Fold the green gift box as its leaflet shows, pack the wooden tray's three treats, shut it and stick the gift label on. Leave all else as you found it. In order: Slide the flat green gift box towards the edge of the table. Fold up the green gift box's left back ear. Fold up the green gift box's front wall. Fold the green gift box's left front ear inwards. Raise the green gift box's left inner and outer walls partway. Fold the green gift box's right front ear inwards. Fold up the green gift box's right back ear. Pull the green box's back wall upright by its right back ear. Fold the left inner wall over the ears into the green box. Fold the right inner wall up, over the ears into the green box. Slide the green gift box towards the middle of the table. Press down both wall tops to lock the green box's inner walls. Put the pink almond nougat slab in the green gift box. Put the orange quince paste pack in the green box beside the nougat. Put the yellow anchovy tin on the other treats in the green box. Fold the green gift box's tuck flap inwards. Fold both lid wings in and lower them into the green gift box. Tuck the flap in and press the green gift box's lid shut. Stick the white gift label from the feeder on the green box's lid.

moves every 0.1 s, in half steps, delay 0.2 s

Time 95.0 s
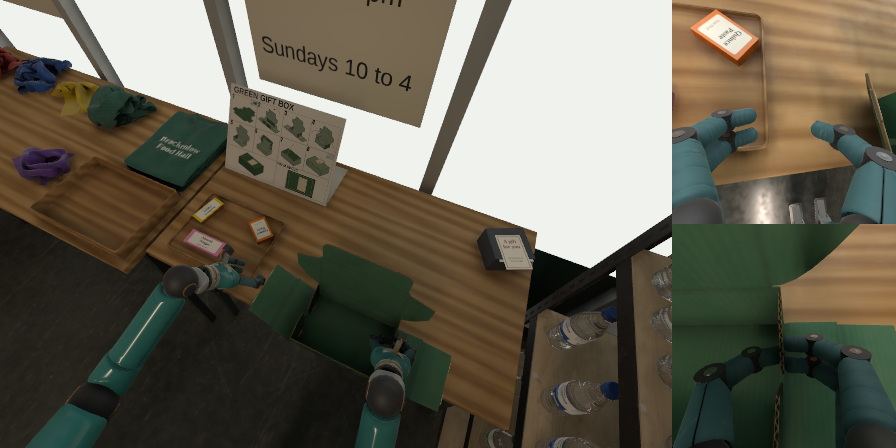C556 R544716306526575561592500461000t500491629i512506631m488506628e512702204 L445711352544577546583484447055t500537635i512464635m488465635e379692268

L557494476494512487500
L553486481494510487500
L548470483494512487500
Rm500491492 L546462484493512486500
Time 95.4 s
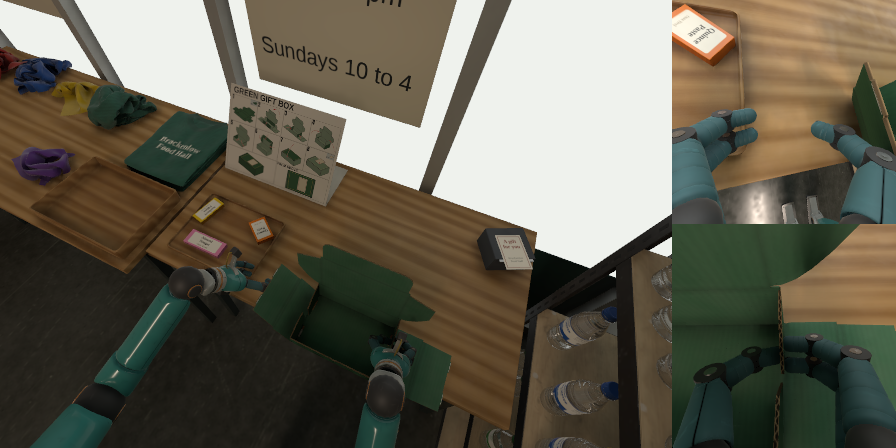C556 R544716306526575561592500461000t500491629i512506631m488506628e512702204 L454711349551575541579477443055t500537635i512464635m488465635e383693268

L546466484491516482500
L544482485489518478500
L545492487489520477500
L547496486488522475500
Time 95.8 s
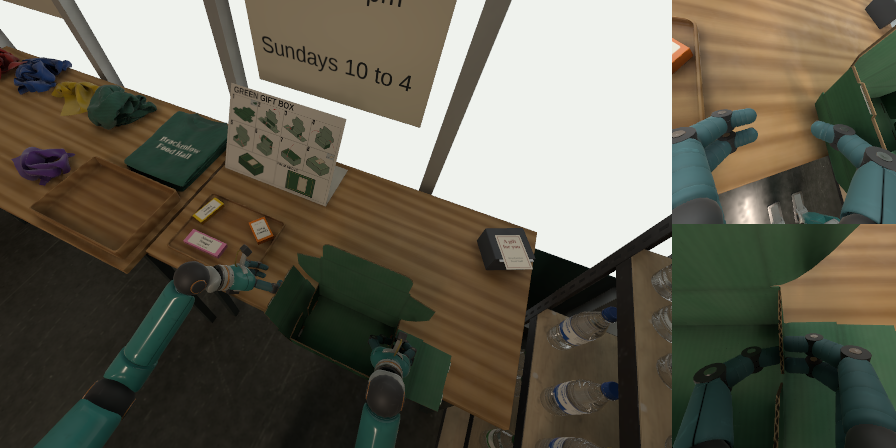C556 R544716306526575561592500461000t500491629i512506631m488506628e512702204 L464704344563571532570466437055t500537635i512464635m488465635e387693270

L550496484488522475500
R501512502 L552498483488520475500
L556502482489520478500t500500499
L557502481491516482500
